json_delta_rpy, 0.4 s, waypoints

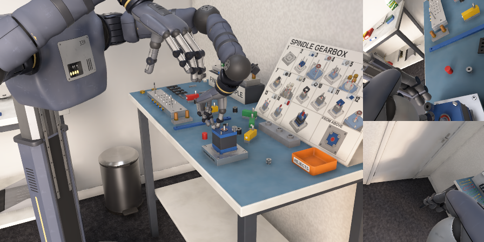R 560 -183 383, 0 0 -100, 100 0 0, 96, tips 15 -12 123, 21 106 124, 4 106 125, -13 107 122, -28 104 102. L 467 189 111, -1 -1 -100, 95 -30 0, 17, tips 15 -31 124, 24 -63 125, 6 -62 125, -10 -40 66, -21 -39 59. Base. Camera 939 -806 575, -47 80 -38, 87 49 -5

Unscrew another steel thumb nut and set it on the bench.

{"right": {"position": {"x": -0.3, "y": 0.4, "z": 0.7}}, "left": {"position": {"x": 1.0, "y": 1.6, "z": -1.3}, "rotation": {"roll": 0.8, "pitch": -0.1, "yaw": -11.4}, "thumb": {"thumb_x": 0.1, "thumb_y": 0.0, "thumb_z": 0.0}, "index": {"index_x": 0.0, "index_y": -0.2, "index_z": 0.0}, "middle": {"middle_x": 0.0, "middle_y": 0.8, "middle_z": 0.1}, "ring": {"ring_x": 0.0, "ring_y": 0.0, "ring_z": 0.2}, "little": {"little_x": 0.3, "little_y": 0.0, "little_z": 0.0}}, "base": {"forward": 0.0, "left": -0.1, "turn_left": 0.0}}
